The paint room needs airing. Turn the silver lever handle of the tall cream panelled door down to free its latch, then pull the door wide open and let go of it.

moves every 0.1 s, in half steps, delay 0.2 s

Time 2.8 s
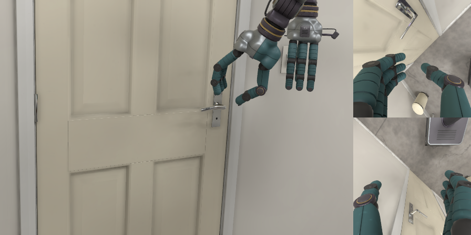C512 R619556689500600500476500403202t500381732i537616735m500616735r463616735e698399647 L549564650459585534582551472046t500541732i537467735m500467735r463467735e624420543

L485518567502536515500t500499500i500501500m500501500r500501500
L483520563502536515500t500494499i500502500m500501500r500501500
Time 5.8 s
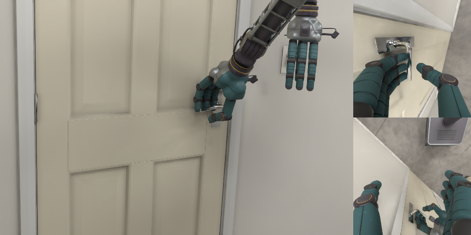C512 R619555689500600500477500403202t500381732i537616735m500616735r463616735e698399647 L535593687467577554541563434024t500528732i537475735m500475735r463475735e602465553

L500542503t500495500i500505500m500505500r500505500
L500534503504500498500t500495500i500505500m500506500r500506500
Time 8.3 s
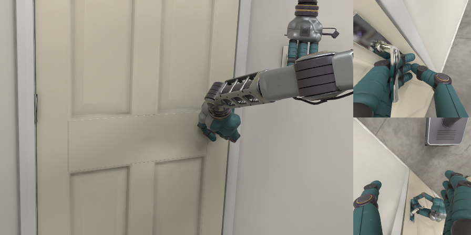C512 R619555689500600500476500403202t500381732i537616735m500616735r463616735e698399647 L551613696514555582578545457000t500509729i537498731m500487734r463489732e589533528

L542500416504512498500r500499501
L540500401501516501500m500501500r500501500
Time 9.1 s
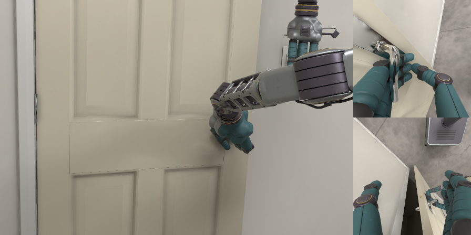C512 R619555689501600500476500403202t500381732i537616735m500616735r463616735e698399647 L562613659523561576562551440000t500511729i537497731m500489734r463490732e580526491

L498490384487522526500t500505501i500493503m500498500r500497501e494446432
R503496497 L492488384486522528500t500505501r500498501e496436439
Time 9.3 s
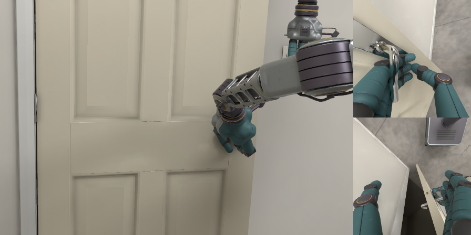C512 R619555689501600500476500403202t500381732i537616735m500616735r463616735e698399647 L562612645523567571550555433000t500512729i537496732m500488734r463489733e579519483

L489486384483522528500m500499500e499434445
L484484385483522528500t500496498i500501499m500503499r500503499e502430448
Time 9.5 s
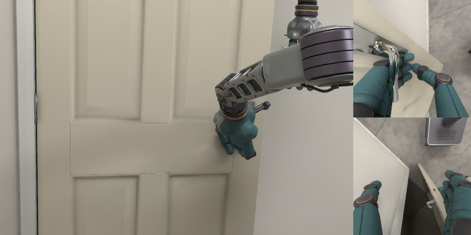C512 R619555689501600500476500403202t500381732i537616735m500616735r463616735e698399647 L561612636521571567542556428000t500514730i537492733m500487734r463487733e578512475

L482482386483522528500t500487495i500506498m500507498r500508498e505432450
L479480386481522526500t500481492i500509496m500510496r500510496
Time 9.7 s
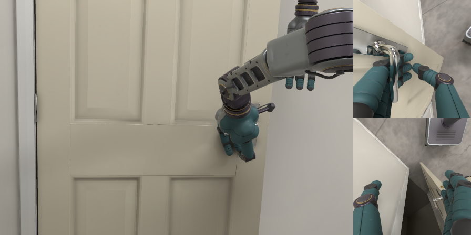C512 R619555689501600500476500403202t500381732i537616735m500616735r463616735e698399647 L559610624517576562530556423001t500516730i537491734m500487734r463486734e579504469

L478480385483522525500t500486494i500507498m500508497
L475480385483522522500t500493497i500501500m500506498r500502499
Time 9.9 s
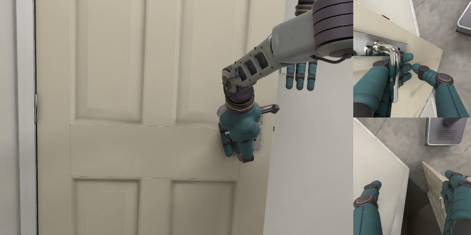C512 R620555689501600500476500403202t500381732i537616735m500616735r463616735e698399647 L557609613513581557518554418000t500511728i537494732m500488734r463489733e580495463

L475482385484520521500t500500499i500495502m500504499r500497502e518450451
L472482388484520518500t500506502i500492503m500501500r500494503e518462454
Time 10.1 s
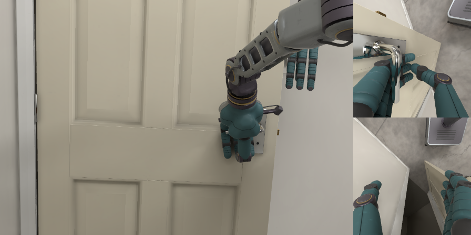C512 R619555689501600500476500403202t500381732i537616735m500616735r463616735e698399647 L555607602509585551507551414000t500509728i537499731m500486734r463494731e581488458

L474484386484520515500t500507502m500499500r500494502e519466455
L470486388485520513500t500505502m500500501r500496502e518474460
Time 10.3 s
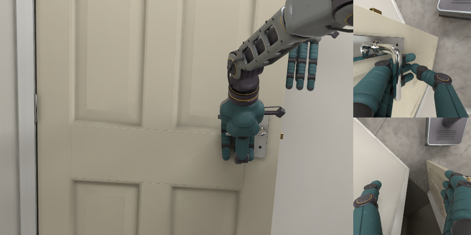C512 R619555689501600500476500403202t500381732i537616735m500616735r463616735e698399647 L552605590506588546498547412000t500510728i537496732m500486734r463492732e584483452

L467490388484518512500t500497499i500501500m500503499r500501500e519478458
L460490387486518512500t500488495i500505498m500508497r500507497e522484452
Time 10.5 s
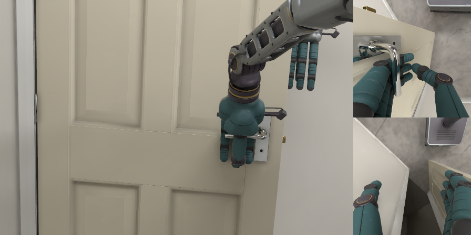C512 R619555689501600500476500403202t500381732i537616735m500616735r463616735e698399647 L549604579504591542489542410000t500514730i537492733m500486734r463487734e586479447

L457490390489518515500t500482492i500508496m500511495r500511495e523488451
L453490392492518517500t500486494i500506497m500509497r500508497e527488446
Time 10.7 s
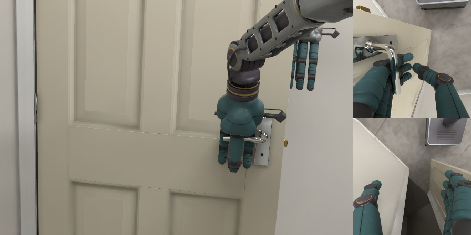C512 R619555689500600500476500403202t500381732i537616735m500616735r463616735e698399647 L544604565502593536479535409000t500512729i537493733m500488734r463488734e589477442

L450488395497516519500t500493497i500501500m500506498r500503499e530490443
L445488398499516518500t500500499i500496502m500503499r500497502e533496441
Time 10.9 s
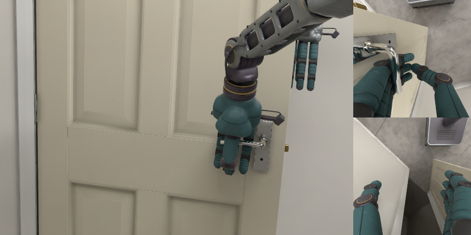C512 R619555689501600500476500403202t500381732i537616735m500616735r463616735e698399647 L541603557500594533473532409000t500509728i537497731m500487734r463492731e592476436

L441488402502518521500t500505502i500493503m500501500r500494503e535510435
L436488404505518524500t500507502i500493502m500499500r500494502e539522430
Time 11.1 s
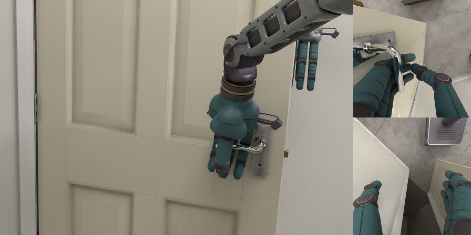C512 R619555689501600500476500403202t500381732i537616735m500616735r463616735e698399647 L535602546496594533465529411000t500509728i537498731m500486734r463494731e595474430

L432486405508518524500t500505502e542532427
L428484407511518524500t500498499i500501500m500503499r500501500
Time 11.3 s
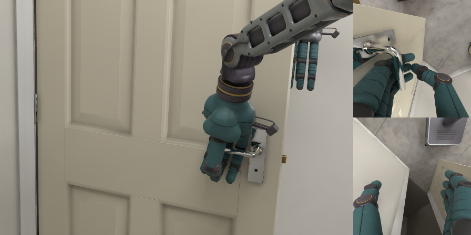C512 R619555689501600500476500403202t500381732i537616735m500616735r463616735e698399647 L529601536491594534457527414000t500512729i537494733m500486735r463490733e600476422

L424482411512520522500t500488495i500506498m500508497r500507497
L421484411514520523500t500482492i500509497m500511496r500511496
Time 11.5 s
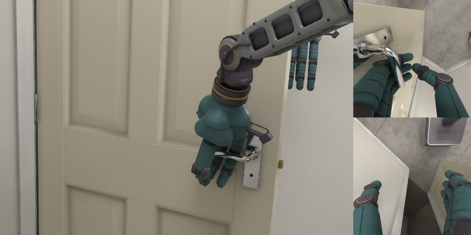C512 R619555689500600500476500403202t500381732i537616735m500616735r463616735e698399648 L520599525485591539447526420001t500515730i537491733m500486734r463485734e604480415

L420482416517518523500t500486493m500509496e539584446
Re494504500 L417482419517518523500t500494497i500501500m500506498r500503499e531598458
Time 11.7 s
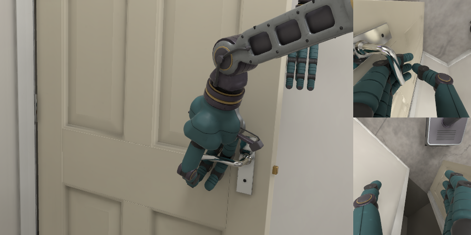C512 R619555689500600500476500403202t500381732i537616735m500616735r463616735e698399648 L511598516482588544438525425000t500510728i537496732m500487734r463490733e608485409

L416482420518518522500t500500499i500496502m500503499r500498501e522602474
L410478426516518521500t500506502i500493503m500501500r500494502e507596495
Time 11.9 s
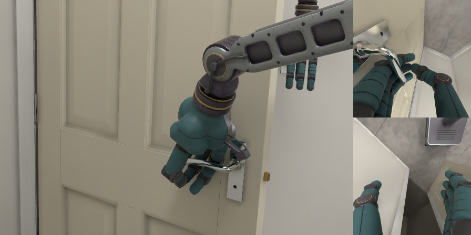C512 R619555689500600500477500403202t500381732i537616735m500616735r463616735e698400647 L505597510479585549433524430000t500509728i537499731m500487734r463494731e612495405

L412486427515518519500t500507502i500493502m500499500r500494502
L414484437514518518500t500505502
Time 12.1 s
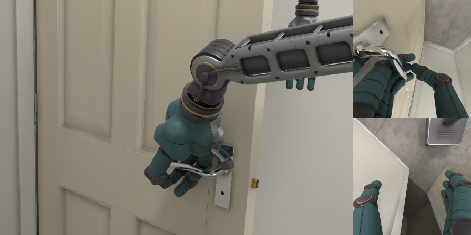C512 R619554688500600500477500403202t500381732i537616735m500616735r463616735e698399647 L496594502478580556426524437000t500510728i537496732m500486735r463492732e613504404

L420480445513516515500t500497499i500500499m500504498r500501500
L432480456510512512500t500488495i500506498m500510496r500505498
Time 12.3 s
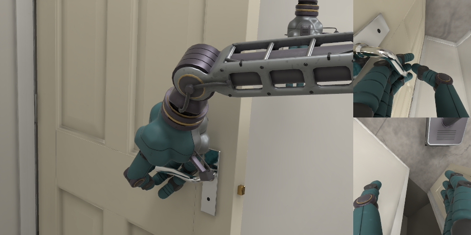C512 R619555688500600500477500403202t500381732i537616735m500616735r463616735e698399647 L487593495478576562420523444002t500514729i537492733m500484735r463489733e610513407

L440486464506508511500t500482492i500509496m500513495r500508496
L457490476502506507500t500486494i500507497m500510496r500506497
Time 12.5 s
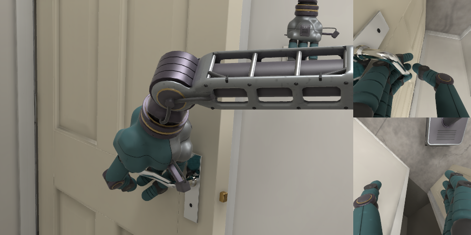C512 R619555688500600500477500403202t500381732i537616735m500616735r463616735e698399647 L479591489479571567416522451000t500514729i537492733m500485735r463489733e606517413

L465488485500504506500t500488495r500504499
L477486493t500489495i500501500m500511496
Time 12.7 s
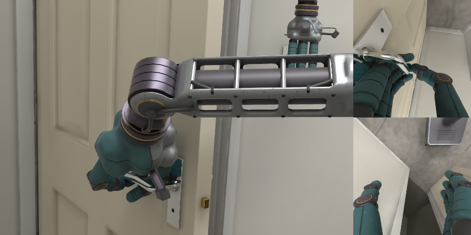C512 R619555688500600500477500403202t500381732i537616735m500616735r463616735e698399647 L472591484481568571413522456000t500508727i537499730m500487734r463495730e601519420

L484486496499500504500
L493486499t500489495
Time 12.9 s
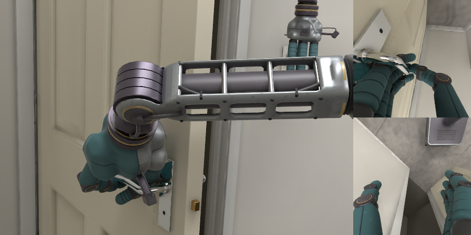C512 R619555688501600500476500403202t500381732i537616735m500616735r463616735e698399647 L470591483482568571412522457000t500508728i537499730m500487735r463496730e597519425

Lt500488495m500513495
Li500501500
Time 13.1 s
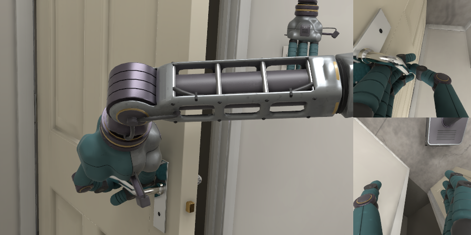C512 R619555688501600500477500403202t500381732i537616735m500616735r463616735e698399647 L469591482482567572412521458000t500507728i537499730m500487735r463496731e596519427

Lr500501500
Lt500490496m500512496
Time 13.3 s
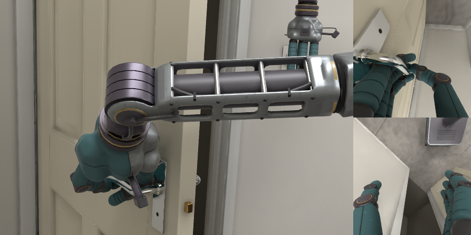C512 R619555688501600500476500403202t500381732i537616735m500616735r463616735e698399647 L468591482481568571412520458000t500507728i537499730m500486735r463496731e596518427

L496484502t500496498m500505498
L489480498t500501500i500499500m500500499r500499500
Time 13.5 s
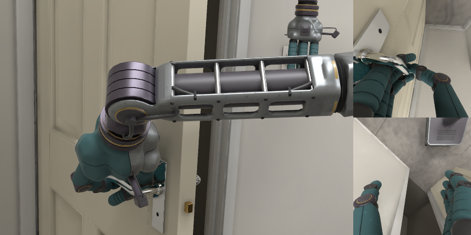C512 R619555688501600500476500403202t500381732i537616735m500616735r463616735e698399647 L468591482481568571412520457000t500507728i537500730m500486735r463497731e596518426

L484470494i500498500m500500499r500498500
L488458495t500502499i500497500m500500499r500497500
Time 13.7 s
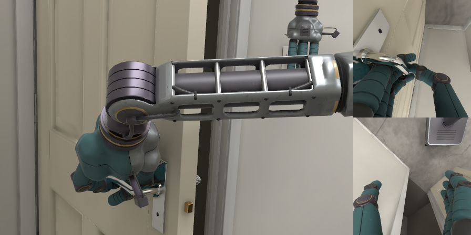C512 R619555688501600500476500403202t500381732i537616735m500616735r463616735e698399647 L468591482481568571412520457000t500507729i537500730m500484736r463497731e595518428

L494438495t500502499i500496500m500501498r500496500
L501422490t500504499i500494501m500503497r500494501
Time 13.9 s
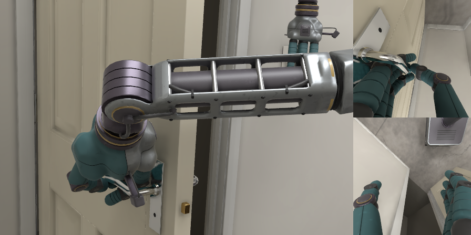C512 R619555688501600500476500403202t500381732i537616735m500616735r463616735e698399647 L466590480481568571412520457002t500509729i537499730m500479738r463496731e593517431

L510414477t500513501i500489502m500502495r500486503
L517402467t500518502i500489499m500494495r500482503e513462471
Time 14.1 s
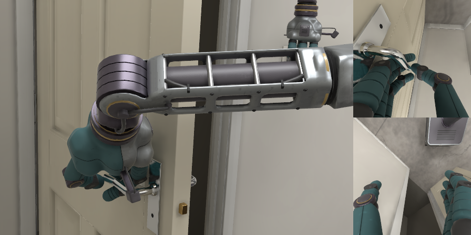C512 R619555688501600500476500403202t500381732i537616735m500616735r463616735e698399647 L465585480482567572411520458008t500511729i537493732m500475739r463494731e593514431

L520398464t500515503i500490496m500489498r500485503
L518426462t500509502i500489498m500491499r500491502
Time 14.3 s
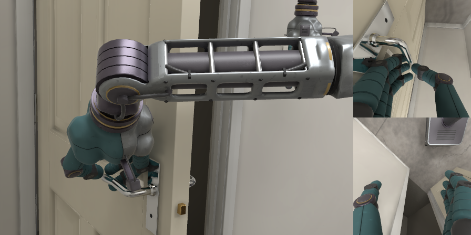C512 R619555688501600500477500403202t500381732i537616735m500616735r463616735e698399647 L466578478481567572411520458009t500517729i537477738m500480735r463486732e595510427

R500500503 L510464480i500493501r500496501
L504490493i500499501m500500501r500498500
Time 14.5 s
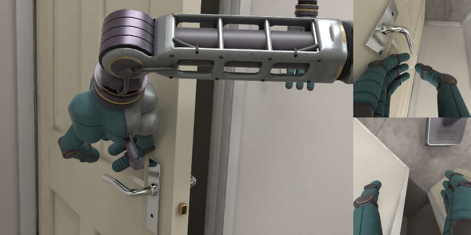C512 R620555688501600500476500403202t500381732i537616735m500616735r463616735e699399647 L468567474480567571412519457026t500527731i537476733m500473733r463476734e596506424

L503502500i500502501m500502501r500498500
R503496500 Lm500503501
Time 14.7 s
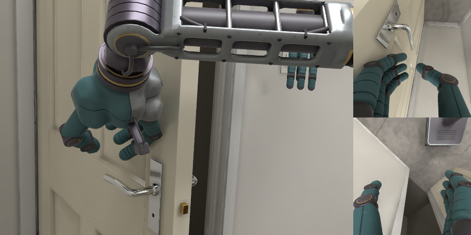C512 R620555688500600500476500403202t500381732i537616735m500616735r463616735e698399647 L468564472480568571412520457031t500529731i537471734m500470733r463474735e596505424

hold
L506496500t500501500
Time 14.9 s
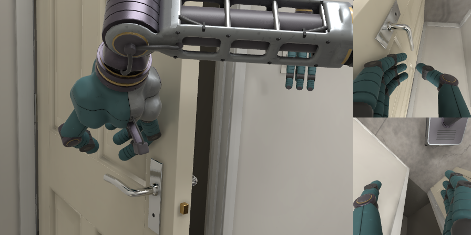C512 R619555688501600500477500403202t500381732i537616735m500616735r463616735e698399647 L468565472481568571412520457030t500529732i537472735m500471734r463473735e596505424

L507492493t500506500i500495500m500496500r500495500
R501498501 L509480476501498499500t500511500i500490500m500490500r500490500
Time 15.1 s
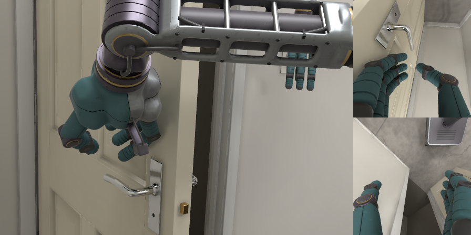C512 R619555688501600500477500403202t500381732i537616735m500616735r463616735e698399647 L468565472481568571412520457029t500529732i537473735m500472734r463473735e596505424

L519468452501494496500t500516500i500485500m500485500r500485500
L534468428501492493500t500518500i500483500m500482500r500482500
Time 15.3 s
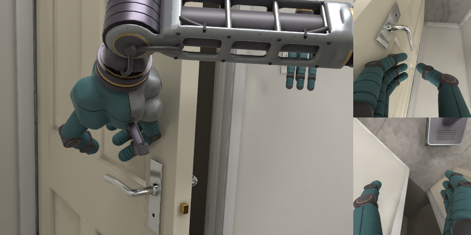C512 R619555688500600500477500403202t500381732i537616735m500616735r463616735e698399647 L468564470481568571412520457033t500532732i537471735m500471734r463471735e597504423

L546476412502492491500t500519500i500482500m500482500r500481500
L550484402504492490500t500519500i500481500m500482500r500481500
